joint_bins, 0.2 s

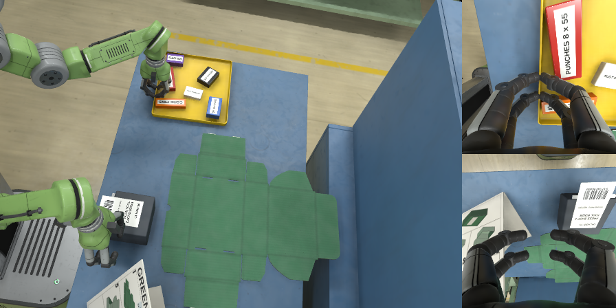R joints -1 -34 66 91 123 144 34, 435 -192 991, 21 0 -98, 1 100 0, 32, tips 18 -24 131, 18 24 131, -18 24 131, -18 -24 131. L joints 31 -9 41 67 137 124 -72, 426 404 839, 0 0 -100, 100 4 0, 0, tips 18 7 145, 18 -5 146, -18 -5 145, -18 7 145. Torso joints 778. Base. Camera 617 -533 2064, 6 52 -85, 99 11 13

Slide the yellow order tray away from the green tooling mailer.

128 128 128 129 128 128 128 65 128 128 128 128 128 128 128 128 128 128 128 128 127 155 117 107 133 120 134 0 128 128 128 128 128 128 128 128 128 128 128 128 128 128 128 128
